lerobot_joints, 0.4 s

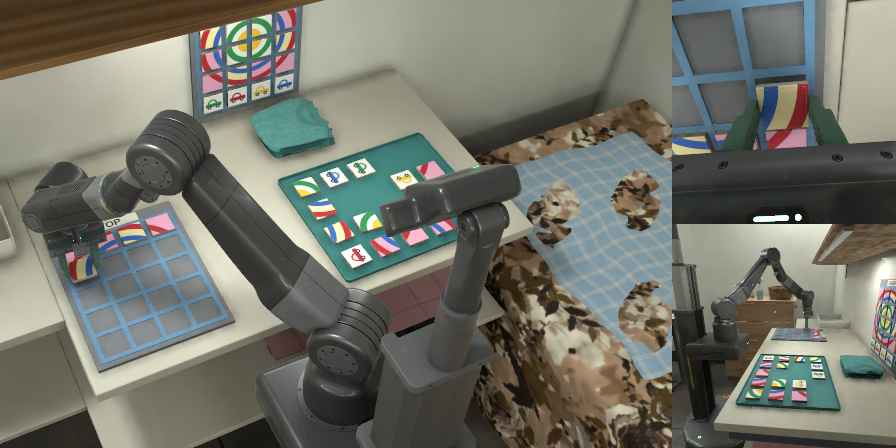R joints -41 54 71 0 55 41, 545 335 41, 0 0 -100, 1 100 0, 50. Torso joints 419. Base. Camera -678 526 1473, 57 -37 -74, -47 -88 7
{"j1.pos": -40.9, "j2.pos": 54.0, "j3.pos": 71.0, "j4.pos": 0.0, "j5.pos": 55.0, "j6.pos": 41.4, "grip.pos": 45, "t1.pos": 419.0, "forward.pos": 0.0, "left.pos": 0.0, "turn_left.pos": 0.0}

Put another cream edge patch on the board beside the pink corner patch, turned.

{"j1.pos": -40.7, "j2.pos": 53.9, "j3.pos": 71.2, "j4.pos": 0.0, "j5.pos": 54.9, "j6.pos": 41.3, "grip.pos": 42, "t1.pos": 419.0, "forward.pos": 0.0, "left.pos": -0.1, "turn_left.pos": 0.0}
